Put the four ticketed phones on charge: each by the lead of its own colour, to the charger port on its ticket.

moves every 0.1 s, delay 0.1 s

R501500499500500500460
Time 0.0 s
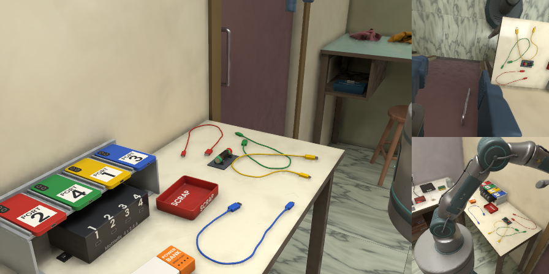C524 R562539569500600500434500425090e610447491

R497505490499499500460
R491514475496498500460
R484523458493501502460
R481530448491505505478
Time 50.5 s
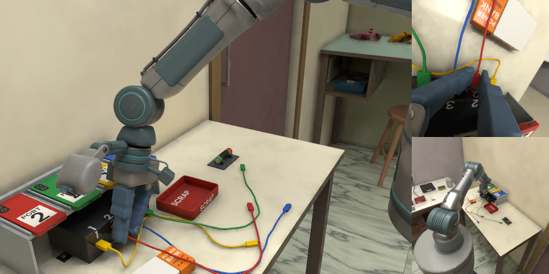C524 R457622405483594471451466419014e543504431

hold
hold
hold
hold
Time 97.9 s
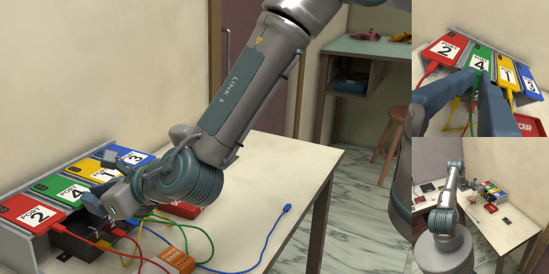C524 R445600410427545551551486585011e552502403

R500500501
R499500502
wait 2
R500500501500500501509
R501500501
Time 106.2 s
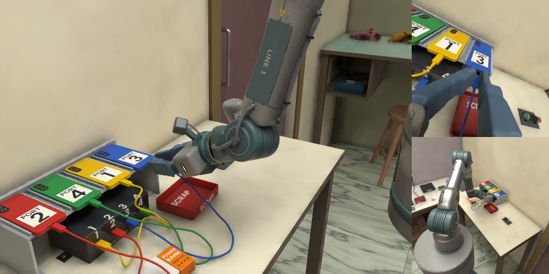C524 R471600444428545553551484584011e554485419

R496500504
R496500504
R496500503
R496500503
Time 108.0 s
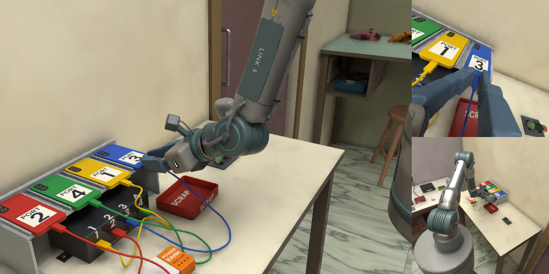C524 R467600447427545552551485585019e552486422

R505489499
R507477497
R514463492
R519453488500500500510
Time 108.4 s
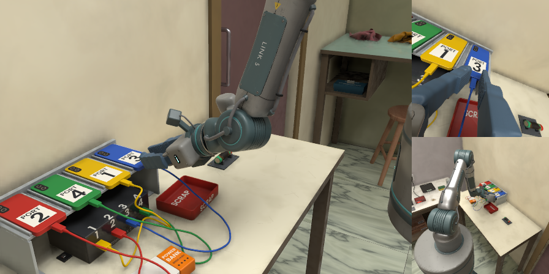C524 R468598447427545552551485585020e554482422

R521453486
R518461489
R512477493
hold
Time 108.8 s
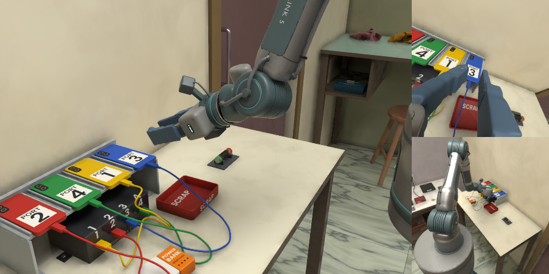C524 R475579442427545551551486585030e565467421

hold
hold
hold
hold
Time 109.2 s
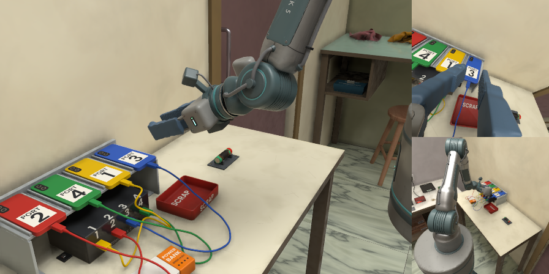C524 R476577441427545552551485585030e567465420

hold
hold
hold
hold
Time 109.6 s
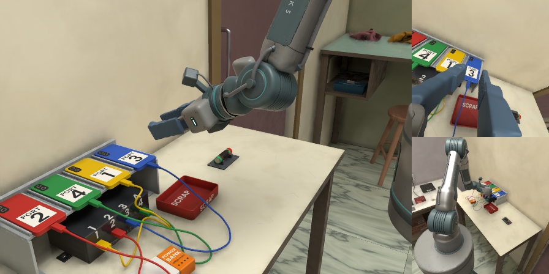C524 R476577441427545552551485585030e567465420

hold
hold
hold
hold
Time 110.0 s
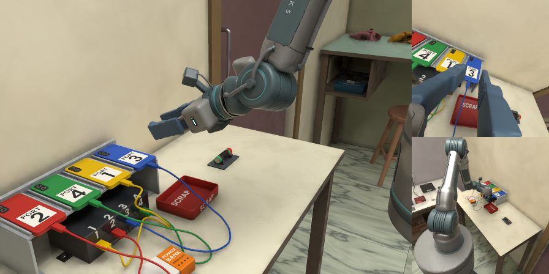C524 R476577441427545552551485585030e567465420

done
